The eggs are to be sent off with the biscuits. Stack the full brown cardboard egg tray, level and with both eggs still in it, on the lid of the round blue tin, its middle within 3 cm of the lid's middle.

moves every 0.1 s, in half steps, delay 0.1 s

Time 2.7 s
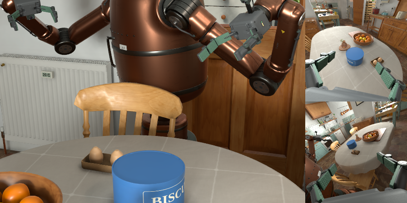C519 R390566668540535415408514462138e392604778 L544570542434548442445522581138e601609629

hold
L493504500
L483510500500502500500
L458526500502508497500
L434544500506518492500
L410562499509528487500
L395572499510536485500
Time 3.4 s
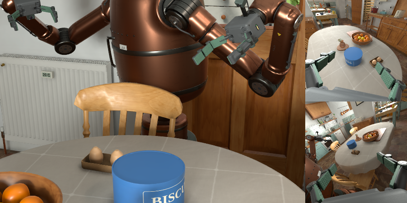C519 R390566668540535415408514462138e392604778 L537575542432550447450521584138e600611626

L388578501512540484500
L386580502513542482500e471500430
L387584503513542482500
L389586504513542482500
L392588504513540482500
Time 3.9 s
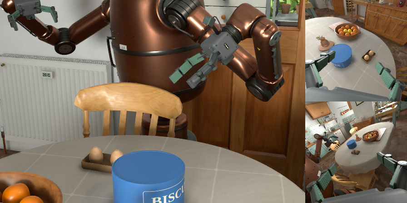C519 R390566668540535415408514462138e392604778 L514591542427562471478518596138e594610613

L395590506513540482500
L398594506513540482500
L401598508513542482500
L407602510513542482500e441502431
L412606513513542482500
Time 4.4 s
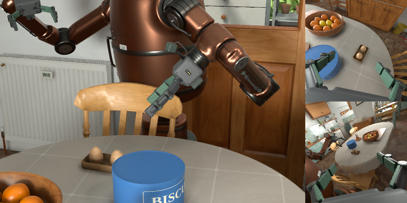C519 R390566668540535415408514462138e392604778 L493610543431572499508509599138e585609598

L422602513512536484500
L436594514509530487500
L455576512506520492500
L470556508503512495500
L484534506
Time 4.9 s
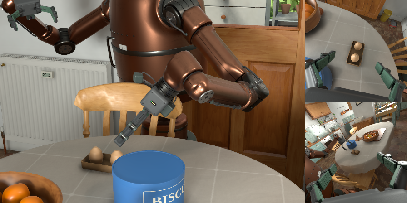C519 R390566668540535415408514462138e392604778 L479629545440578519531500595138e575611590

L490518503
hold
hold
hold
L500500500500500500486
